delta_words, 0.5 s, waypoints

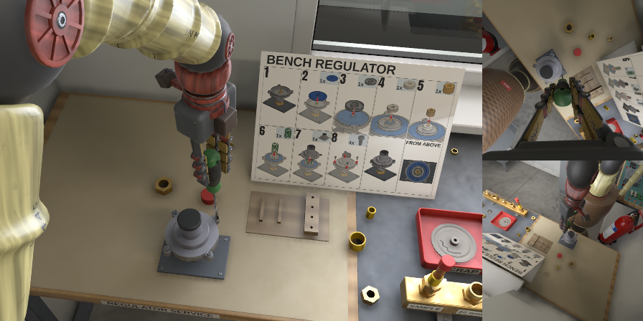R -49 692 523, 0 100 1, 59 -1 81, 30. Camera 950, 0 79 61, 100 -1 0

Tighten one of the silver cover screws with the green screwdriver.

R right 4 up 1 near 4 ccw 70 tipright 1 close 9
